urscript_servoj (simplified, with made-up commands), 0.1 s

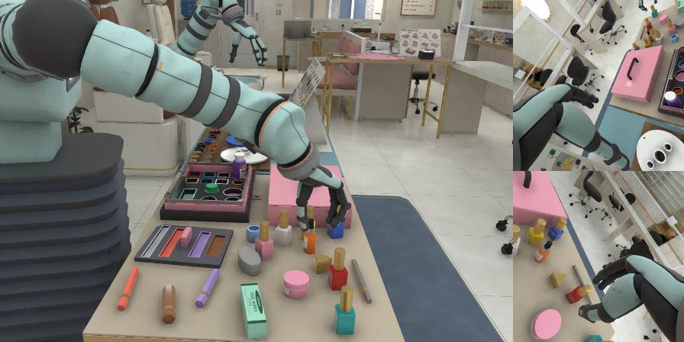R joints 65 90 -82 92 104 -32 12, 513 -447 130, -1 1 -100, 98 21 -1, 37, tips 13 15 105, 18 64 105, 4 64 105. L joints 54 37 -3 102 111 -133 44, 516 203 309, 0 0 -100, -71 71 0, 81, tips 13 10 103, 18 -89 104, 3 -90 105. Torso joints 291. Base. Camera 268 -1072 466, 20 91 -35, 98 -21 2
right: servoj([1.1303, 1.5741, -1.4366, 1.6044, 1.8225, -0.5639, 0.2073])
right: rq_move(139)
right: set_thumb([0.013, 0.015, 0.105])
right: set_index([0.018, 0.064, 0.105])
right: set_middle([0.004, 0.064, 0.105])
left: servoj([0.9503, 0.6501, -0.0504, 1.7747, 1.9455, -2.3141, 0.7682])
left: rq_move(0)
left: set_thumb([0.013, 0.010, 0.103])
left: set_index([0.018, -0.089, 0.104])
left: set_middle([0.003, -0.090, 0.105])
set_torso([0.291])
set_base([0.000, 0.000, 0.0000])

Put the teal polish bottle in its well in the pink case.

right: servoj([1.0547, 1.5645, -1.3754, 1.4375, 2.0403, -0.5809, -0.0399])
